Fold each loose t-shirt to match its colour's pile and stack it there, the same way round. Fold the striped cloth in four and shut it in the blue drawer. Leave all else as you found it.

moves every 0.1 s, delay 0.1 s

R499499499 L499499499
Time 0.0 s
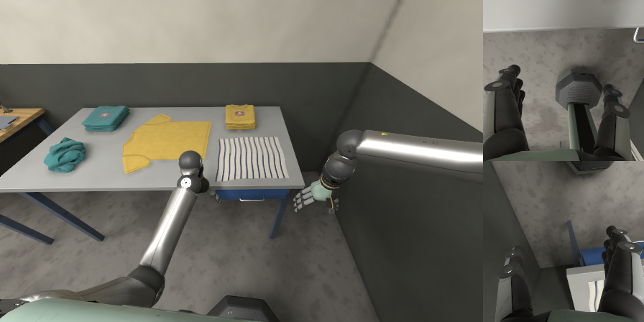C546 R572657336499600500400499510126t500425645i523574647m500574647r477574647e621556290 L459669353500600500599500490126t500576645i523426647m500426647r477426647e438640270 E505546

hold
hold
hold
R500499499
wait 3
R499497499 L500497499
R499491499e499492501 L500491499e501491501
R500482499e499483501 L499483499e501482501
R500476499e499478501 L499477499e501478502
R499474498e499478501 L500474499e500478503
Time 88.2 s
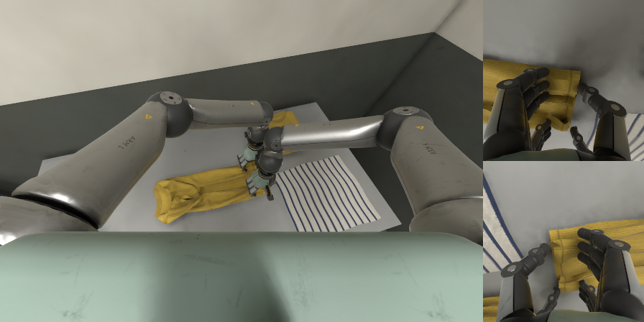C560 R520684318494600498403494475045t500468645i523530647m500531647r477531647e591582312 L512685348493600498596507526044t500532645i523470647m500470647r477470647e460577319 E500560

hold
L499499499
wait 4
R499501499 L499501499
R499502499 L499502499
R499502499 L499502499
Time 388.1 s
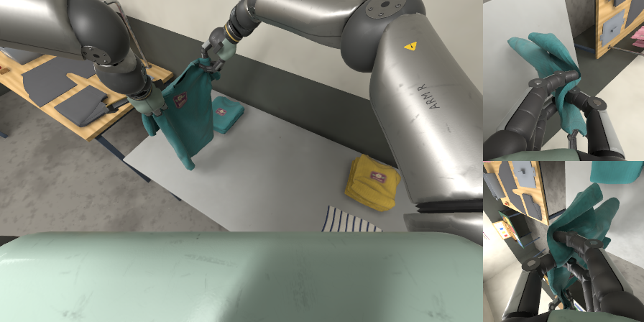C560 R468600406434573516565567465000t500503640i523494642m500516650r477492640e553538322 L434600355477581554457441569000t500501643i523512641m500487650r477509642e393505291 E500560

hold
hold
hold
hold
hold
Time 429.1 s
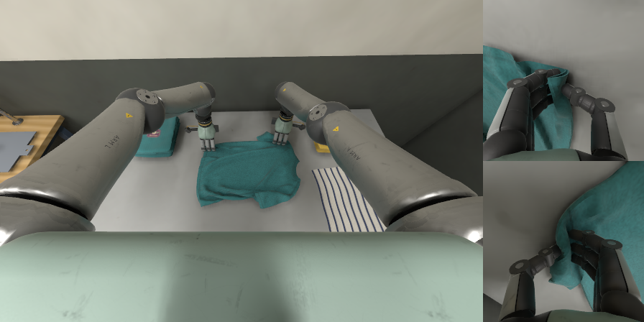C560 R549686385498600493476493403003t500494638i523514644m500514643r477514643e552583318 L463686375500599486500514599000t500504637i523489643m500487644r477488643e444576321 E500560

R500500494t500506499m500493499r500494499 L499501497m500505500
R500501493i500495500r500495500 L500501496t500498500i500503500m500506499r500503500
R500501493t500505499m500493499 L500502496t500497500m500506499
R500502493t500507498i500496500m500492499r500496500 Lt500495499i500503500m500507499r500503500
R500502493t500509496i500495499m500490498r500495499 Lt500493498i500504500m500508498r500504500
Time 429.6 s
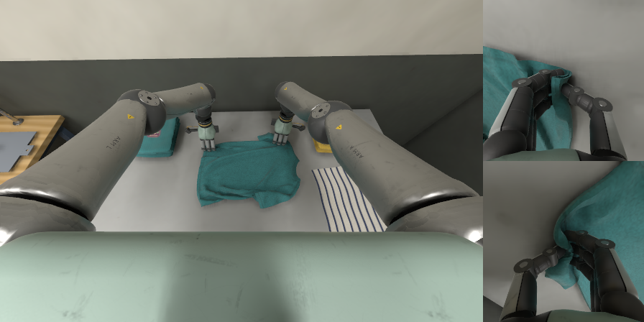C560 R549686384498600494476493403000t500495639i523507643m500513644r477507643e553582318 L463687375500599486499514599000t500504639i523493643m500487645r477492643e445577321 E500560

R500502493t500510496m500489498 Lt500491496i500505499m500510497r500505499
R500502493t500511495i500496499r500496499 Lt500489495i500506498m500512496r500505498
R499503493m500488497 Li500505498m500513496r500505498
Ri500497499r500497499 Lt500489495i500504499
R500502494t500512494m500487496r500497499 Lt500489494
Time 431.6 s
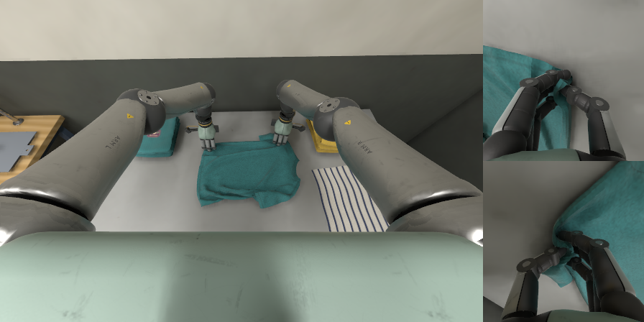C560 R548686383498600494476494403000t500497641i523501643m500514646r477501643e559579320 L463686375500599487499513599000t500502641i523502642m500486647r477500643e442575322 E500560

R501491495509497499500e553490499 L499493496510500500500t500487492
R501486497511497499500t500514492i500497498m500483494r500497498 L500490497512500500500m500518494
R501483496512496499500t500514492m500482494 L500487496514500500500t500487493e462491496
R501484494512496500500i500497499r500497499 L499487495514500500500r500502499
R501485492512496499500 L499489494514500500500m500519493
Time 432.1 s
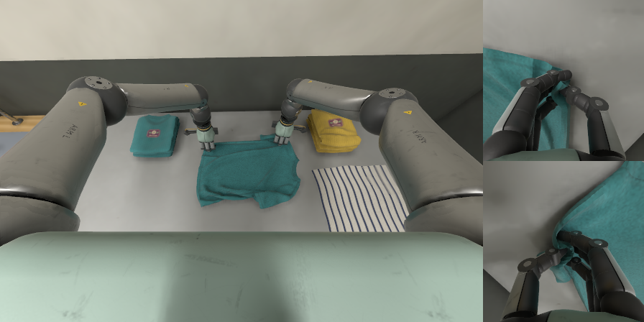C560 R548680381500599512482512402000t500498641i523499642m500515648r477500642e587573316 L462682373499600508499492600000t500500640i523503641m500485648r477500642e419568320 E500560

R501486490512495499500m500481493r500497499 L500491495513500500500i500501500r500503499
R501487487511495499500t500514492 L499492494512500500500t500488493
R502488484510495499500i500498499r500497499 L499493492512500500500
R501489482509495499500 L500494491511500500500t500487493i500501500r500503499
R500490482509495499500m500480493r500497499 L500494491510500500500
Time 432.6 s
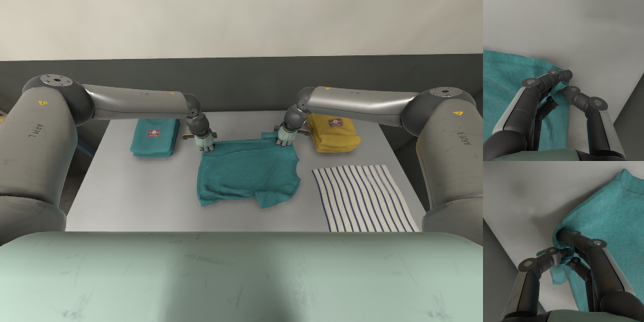C560 R549673375500595532491532406000t500498641i523498642m500515648r477499643e602569310 L462677370499595531500469595000t500500640i523504641m500485648r477501643e408566317 E500560

R500492483508496499500 L499495492509500500500t500487492m500521492
R500493485506497499500 L499497494507500500500t500487492i500501500r500503499
R500496491t500514492i500498500r500497499 L500499496
L500500498501500500500
R500500499500500500500m500479492
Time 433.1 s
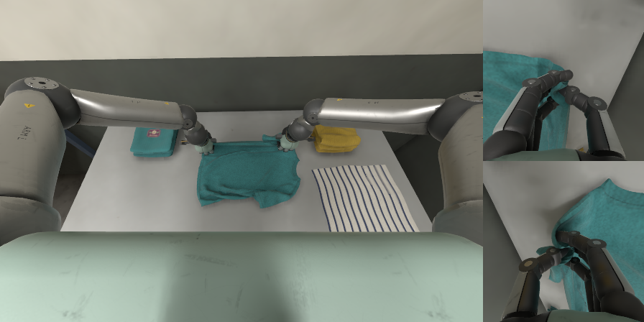C560 R549670368500591542497542409000t500499641i523497642m500515649r477498643e608568307 L462675368499591542500458591000t500499641i523505642m500485649r477502643e405566316 E500560

Rr500497498 Li500501500
Rt500514491
Ri500499499 Lm500522492
Rr500497499 Lr500503499
L500499500t500486492
Lr500504498
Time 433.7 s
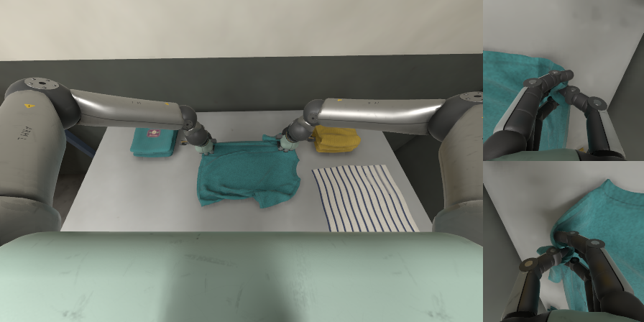C560 R549670368500591542497542409000t500499641i523495641m500515649r477497642e608568307 L462676368499591542500458591000t500499641i523506642m500485649r477502643e405566316 E500560

hold
Li500501499
Lm500523491
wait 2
R501498497504499500500 L499498498504500500500
R501497494508499499500 L499497495508500500500
R500497490510499499500 L499497492510500500500
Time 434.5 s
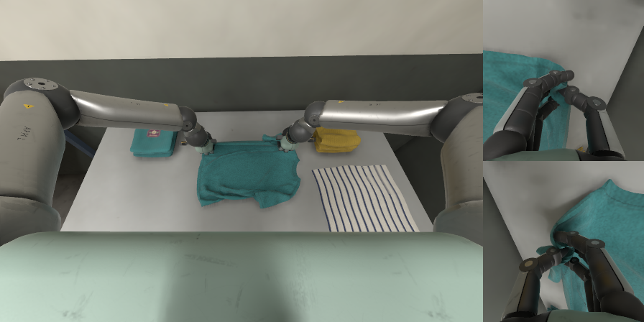C560 R549670367500588547498547412000t500499641i523495641m500515649r477497643e610568305 L462675368499588547500453588000t500499641i523506641m500485649r477503643e404566314 E500560

R500497488512499499500 L500498492511500500500
R500499485513499500500 L500499491513500500500
R500500484514498500500 L500499490514501500500
R500502483514498499500 L500501489514501500500
R499504482514499500500 L500502488514500500500e498511496
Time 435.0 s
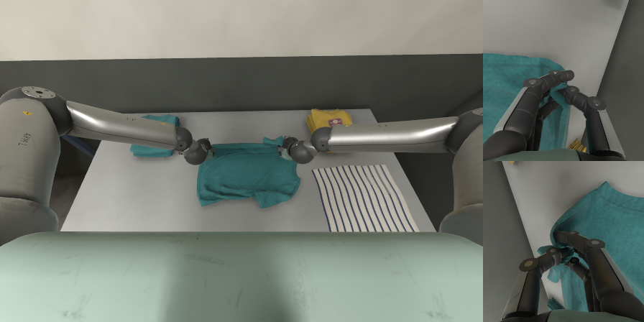C560 R549669361500575567501567425000t500499641i523495641m500515649r477497642e617571299 L462675364500574567500433574000t500499641i523506641m500485649r477503642e400569313 E500560

R499507481513500500500t500514492 L500503488513500500500e502509499
R500509482512500500500 L500504489512500500500e514502507
R500510484511500500500m500478491e474507519 L501505491511500499500e520502510
R501509487510500501500i500499500e482524506 L500505492509500500500e517508507
R501507490507500501500e492527497 L499502493506500500500e511508503
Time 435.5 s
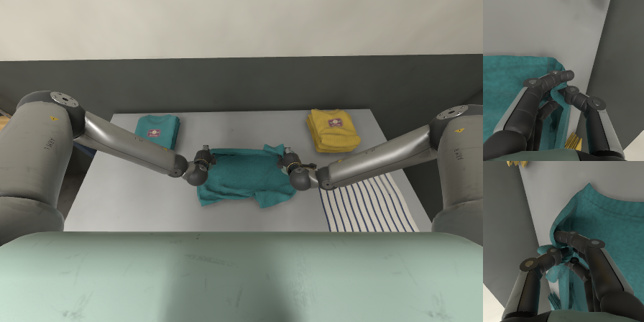C560 R549674352499560580501580440000t500500641i523495641m500515649r477497642e609576304 L463677359499559580500420559000t500499641i523506641m500485649r477503642e406573314 E500560

R501502495t500514491e497514497 L499499496e505504501
Le501502500
hold
hold
R500499499
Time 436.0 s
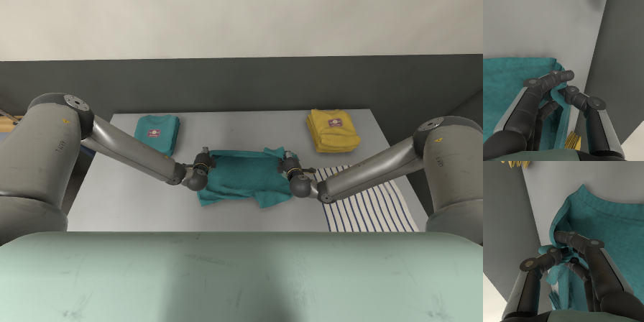C560 R550675351499557582501582443000t500500641i523495641m500515649r477497642e608580303 L462677358500558582500418558000t500499641i523506641m500485649r477503642e407574315 E500560

hold
R500499498 L500499498
R500502496e503505496 L500501496
R500505494499501500500e504508494 L500503494499500500500
R500507492e504510493 L500504493497500500500
R500507491499500500500e502510494 L500504493497500500500
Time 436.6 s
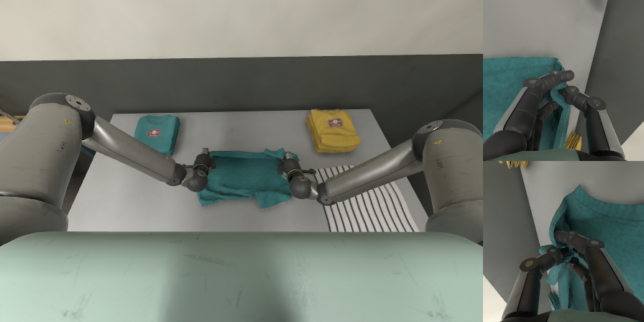C560 R550676350500558581500581442000t500500641i523495641m500515649r477497642e609583301 L462678357500559581500419559000t500499641i523506641m500485649r477503642e406575314 E500560

R499506492e502509494 L499504493498500500500
R499505494e502509494 L500502495
R500502496 L500501497499500500500
hold
hold
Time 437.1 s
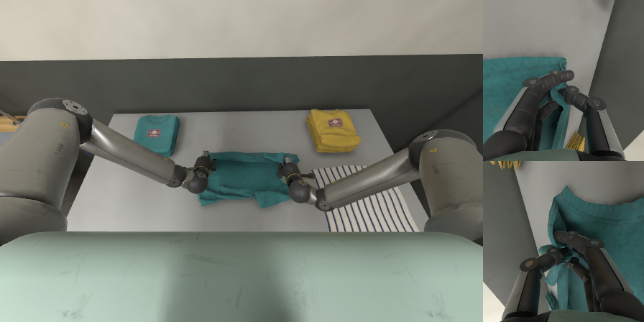C560 R549679347500559581500581441000t500500641i523495641m500515649r477497642e609586300 L463680355500561579500421561000t500499641i523506641m500485649r477503642e404576313 E500560

hold
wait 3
Rt500513492r500498499 Lt500487492i500500501m500522491r500502499
Rt500504497i500507502m500486494r500505501 Lt500497497i500492503m500515494r500495501
Rt500489502i500517504m500497496r500516503 Lt500513502i500483504m500503496r500484503
Rt500480504i500517504m500503498r500517504 Lt500521504i500482504m500497497r500483503
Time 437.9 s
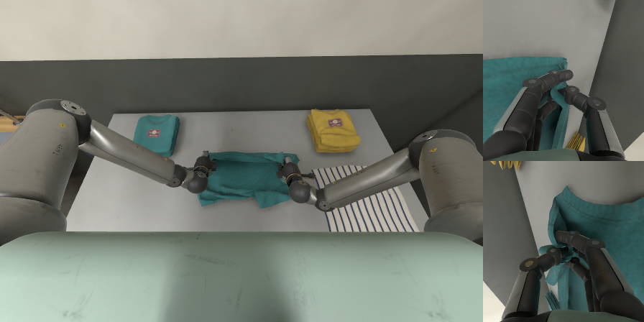C560 R550679347500559581500581441000t500498641i523501643m500515648r477502644e609586300 L463680355500561579500421561000t500501641i523499643m500485649r477498644e405576313 E500560

Rt500479504i500518503m500504498r500519503 Lt500522504i500482503m500495497r500482503
Rt500484503m500505500r500511502 Lt500516503i500488502r500489502
Rt500493501 Lt500507501m500497500
Rt500499500m500501500r500501500 Lr500498500
Lt500499500
Lt500499500
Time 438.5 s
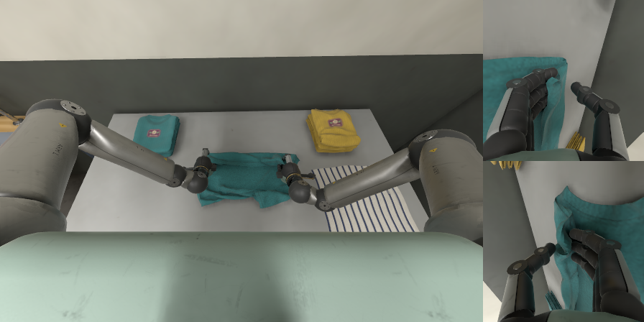C560 R550679347500559581500581441022t500479645i523519646m500519647r477519647e609586300 L463680355500561579500421561022t500521645i523481647m500481646r477481646e405576313 E500560

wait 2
R500498490497500500500e511500491 L500497489497500500500
R500496481494500500500e519501483 L500495480494500500500
R500494478492500500500e524501478 L500493479493499499500
R499494479491500500500r500501500e526501474 L500491483492499499500t500501500i500499500
R500492488491501501500 L500490489491498498500
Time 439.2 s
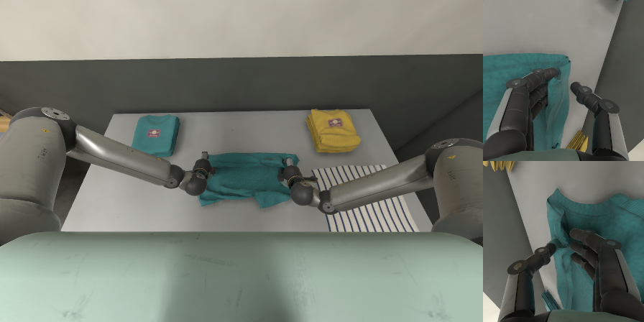C560 R549678339500567574500574433022t500479645i523519646m500519647r477519647e618586291 L463678347499569572499428569022t500521645i523481647m500481646r477481646e394579306 E500560

R501491495490502502500t500499500i500501500m500501500r500502500 L498489495491497497500t500502500i500498500m500499500r500498500
R502490499490502502500r500501500e522503469 L495490498491497497500
R503489499491502502500m500501500e515509472 L496489499492497498500r500499500
R504488499492503502500t500498500i500502500m500502500r500501500e507511481 L495488499492497498500t500501500i500499500m500498500r500499500
R504487500491503502500 L495488500492497498500t500501500i500499500e501513492
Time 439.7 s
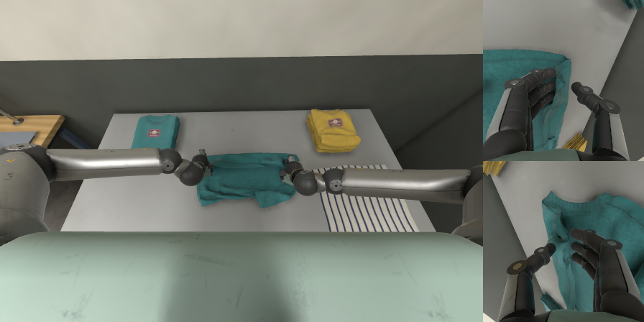C560 R550672338500579562494562421025t500478645i523520646m500520647r477521647e627588278 L461672345500580560491440580025t500522645i523479647m500479646r477479646e384590293 E500560

R504487500491503502500t500499500i500501500m500501500 L494489500492497498500m500499500
R504486500490504502500t500498500i500502500m500502500r500502500e492501514 L493489500491496498500t500502500i500498500m500499500r500498500
R504484501489505503500t500499500i500501500m500501500r500501500 L492486501489495497500t500501500i500499500r500499500
R505483502488506503500t500498500i500502500m500502500r500502500 L493485501489494497500t500503500i500498500m500498500r500498500
R505484501488507503500t500499500i500500501m500501500r500501500 L493485501489493497500t500501500i500499500m500499500r500499500e506483516
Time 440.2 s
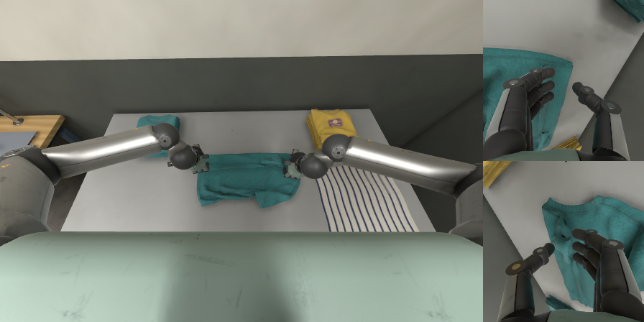C560 R553665338499589546484545412029t500476645i523522646m500523647r477522647e625588282 L457666345500590544482456588029t500524645i523477647m500478646r477477646e386590294 E500560

R505486501489508502500t500497500i500503500m500503500r500503500e492484522 L494486500490492497500t500503500i500497500m500497500r500497500e505477518
R506486502490509502500t500499500i500501500m500500499r500500499e493479522 L493486501491491498500t500501500i500499500m500499500r500499500e504477516
R506486503491509502500t500497500i500503500m500503500r500503500e495479518 L493488501492490498500t500503500i500497500m500496500r500497500e503478513
R505488503491509502500t500499500i500501500m500501500r500501500e496480514 L493488501492491497500t500501500i500500499m500499500r500499500e502479511
R506489503492509502500t500496500i500503500m500504500r500504500e497480512 L494489501493492497500t500504500i500497500m500497500r500497500e501480508
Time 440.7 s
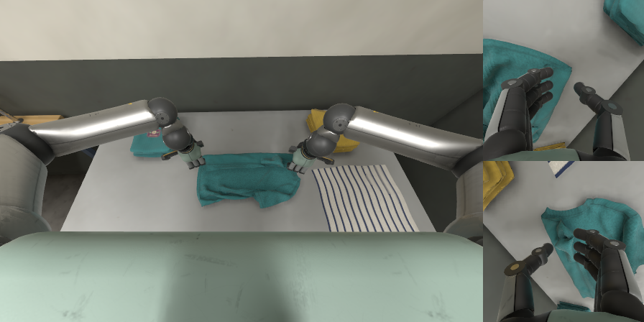C560 R556658339501596529467527410034t500473645i523525647m500525646r477525647e622578291 L453659346499596529465473590035t500527645i523475647m500474646r477474647e387577301 E500560

R506490503493508502500t500499500i500501500m500501500r500501500e498481510 L494490501493492498500t500501500i500499500m500500501r500499500e501480508
R506491504493508502500t500497500i500503500m500503500r500503500e498484508 L494491500494493498500t500503500i500496500m500497500r500497500e501483506
R506491504494507502500t500499500i500501500m500500501r500501500e498487507 L495491501494493498500t500501500i500499500m500499500r500499500e500487504
R505493503495506502500t500497500i500503500m500503500r500503500e498489505 L495493501494494498500t500503500i500497500m500497500r500497500e501489504
R505493503495506502500e498490505 L495493500495495498500e501490503
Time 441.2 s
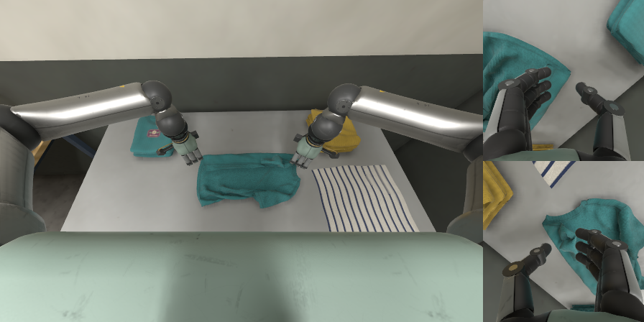C560 R560653341500599517454515413039t500471645i523528647m500528647r477528647e622569294 L450655346499599517452485587040t500530645i523472646m500472647r477472647e387569304 E500560

R503495502496504501500i500502500r500502500e498493504 L496495500497496499500m500498500e502493503
hold
R500499499t500499500
hold
hold
B495500501
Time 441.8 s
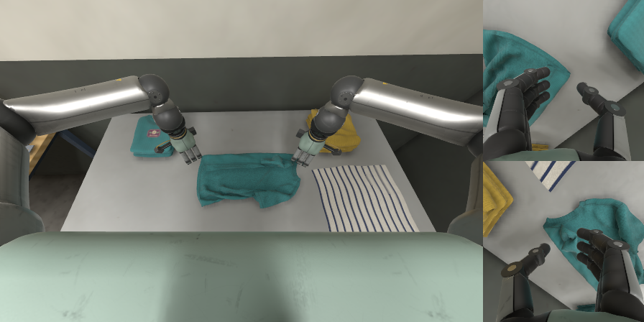C560 R561652342500599513450512414043t500469645i523530647m500530646r477530647e622568295 L449654346500599514449488585043t500531645i523470647m500470647r477470647e387567304 E500560

B485500503
L500498497 B477499506
B478499505
B488500503
hold
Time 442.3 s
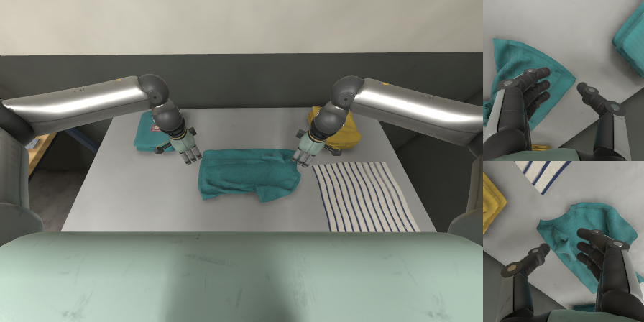C560 R561652342500599514451512414043t500469645i523530647m500530646r477530647e622568296 L449653347500599515449487585044t500531645i523470647m500470647r477470647e386567305 E500560

hold
hold
hold
hold
hold
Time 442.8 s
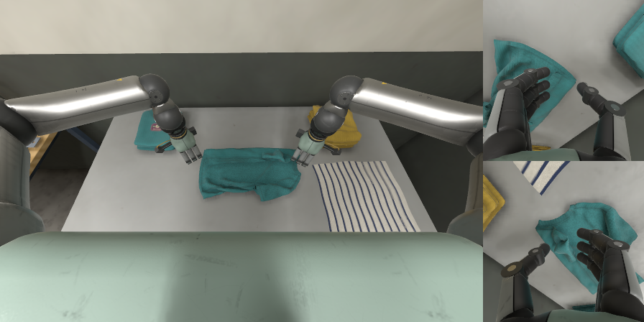C560 R561653341500599513451511414043t500469645i523530647m500530646r477530647e622567294 L449654346500599514449488585044t500531645i523470647m500470647r477470647e387567303 E500560

hold
hold
hold
R500499499 L500499500
R500492498e499494501 L500492498e501494501
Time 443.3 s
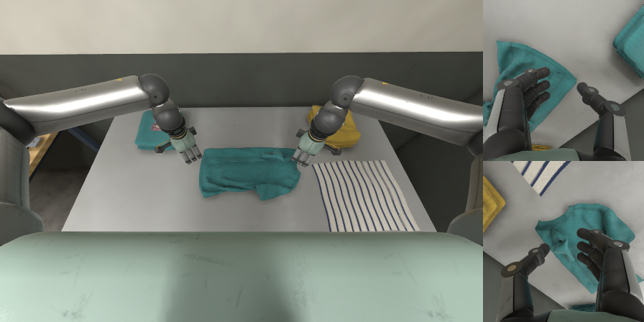C560 R561653342500599513451512414043t500469645i523530647m500530646r477530647e622568295 L449654346500599514449488585044t500531645i523470647m500470647r477470647e387567304 E500560

R500484498e499486501 L500484497e501486501
R500479498e499481501 L500479498e501481501
R500478499e499480501 L499478499e501480501
R500481500e498482501 L499482500e501482501
R500489500e498489501 L500490499e502489501
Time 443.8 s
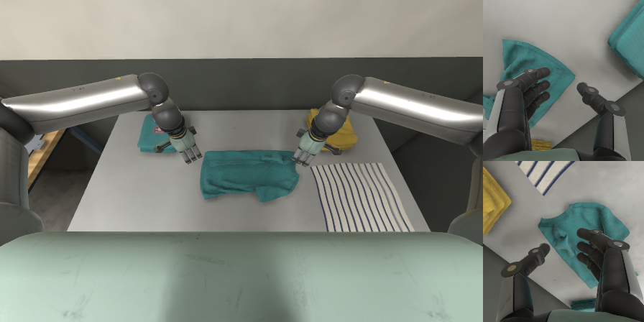C560 R561651342500599514451512414043t500469645i523530647m500530646r477530647e622566295 L449652347500599514449488585044t500531645i523470647m500470647r477470647e387565304 E500560

hold
L500499499
hold
hold
R499499498
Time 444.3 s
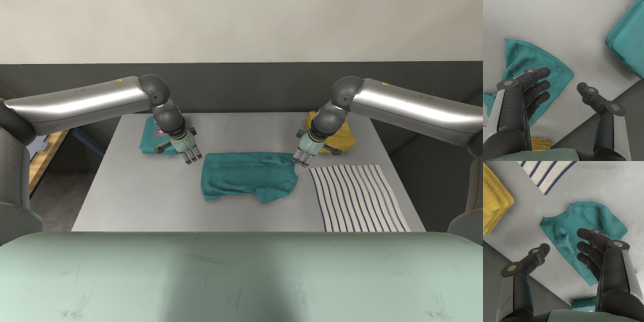C560 R561653342500599513451512414043t500469645i523530647m500530646r477530647e622568295 L449654346500599514449488585044t500531645i523470647m500470647r477470647e387567304 E500560

R498499497500503500500 L501499497500496500500
R496500496500507500500e496496505 L501499495500492499500e503496503
R495500495499509501500e495491507 L502499495499491499500e504491505
R495499495499509501500e495489507 L502499495499490499500e505489506
R495500494499509500500e495490507 L503500494499489499500e505489506
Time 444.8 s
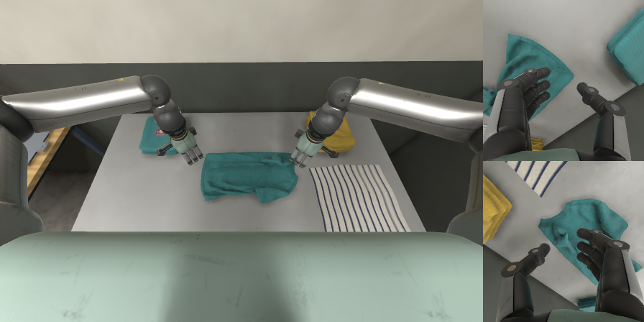C560 R559653340501599512440510420043t500469645i523530647m500530646r477530647e620565297 L450654345499599513438489578044t500531645i523470647m500470647r477470647e388564305 E500560

R494500494499510501500e494490508 L503500494499489499500e506489505
R494500494499511501500e494490508 L503500494499488499500e506488505
R494500494499511501500e493490508 L502500493499488499500e506488505
R494501493499512501500e492490508 L503501493499487499500e506491505
R493502493499513501500e491490508 L503501493499486499500e507491506
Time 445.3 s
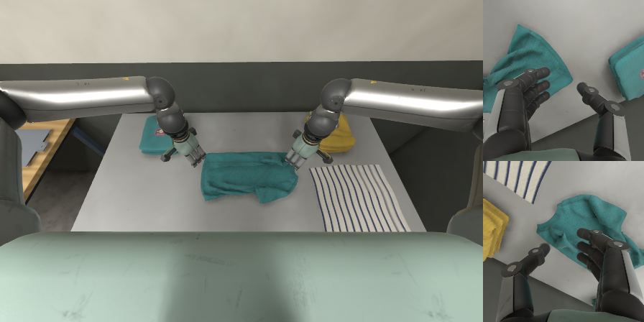C560 R556653337502599510425508434043t500469645i523530647m500530646r477530647e617559301 L452654342498599510422492562044t500531645i523470647m500470647r477470647e390557308 E500560

R492502493499513501500e490492509 L503501492499485499500e508490505
R493502493498513501500e491492508 L503501492498485499500e506490505
R493502492498514501500e492495507 L503502492498485499500
R493502492499515501500e493496506 L503502492499484499500
R492503492499515501500e491496507 L504503491499483499500
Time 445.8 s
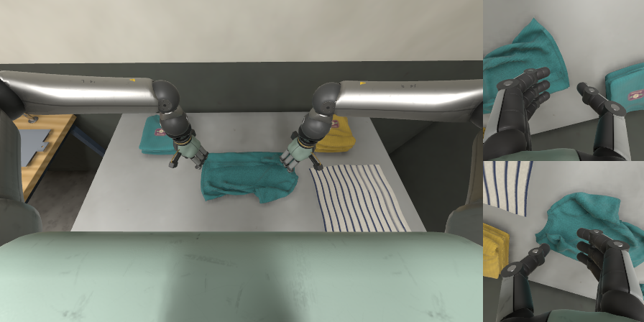C560 R552655334502600507410505456043t500469645i523530647m500530646r477530647e613555304 L453656338497600507407495536044t500531645i523470647m500470647r477470647e392554309 E500560

R491504492498515501500t500501500e491499507 L504503491498483499500m500501500r500501500
R492504492498515501500e494502505 L504503491498483498500
R492504491498515501500 L504504491499483498500
R492504491499516501500 L504504491499483499500
R492504491499516501500 L504503491498482499500
